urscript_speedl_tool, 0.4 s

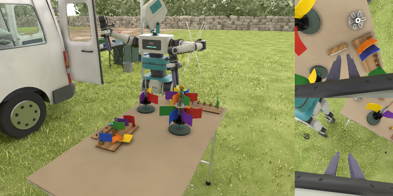R -338 310 1918, 20 98 -4, -17 0 -98, 31. L 223 530 1590, 13 98 -14, 73 0 68, 20. Base. Camera 1527, 0 38 93, 100 1 0

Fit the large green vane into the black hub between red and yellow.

speedl(in_tool([0.000, 0.000, 0.000, 0.00, 0.00, 0.00]), a=5) # right
rq_move(192) # right
speedl(in_tool([-0.084, 0.086, 0.029, -0.13, 0.00, -0.69]), a=5) # left
rq_move(215) # left
set_base([0.000, 0.000, 0.000])
